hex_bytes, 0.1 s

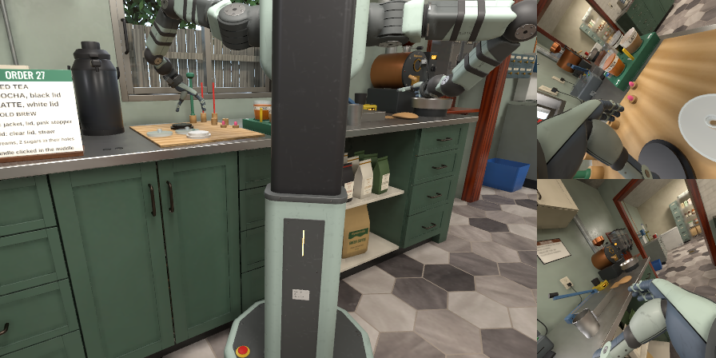R 539 39 1262, -53 18 83, 84 0 54, 81, tips 13 -16 101, 18 94 102, 3 95 103, -11 95 99. L -329 130 1373, 0 100 1, -89 1 -45, 81, tips 12 18 99, 18 -96 100, 3 -97 102, -11 -97 98. Base. Camera 1131, 0 30 95, 100 -1 0

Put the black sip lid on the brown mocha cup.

8008008008008008000098008008008008008008008008008008008007A588785F81180E7EE000800800800800800800800800800800800800800800800
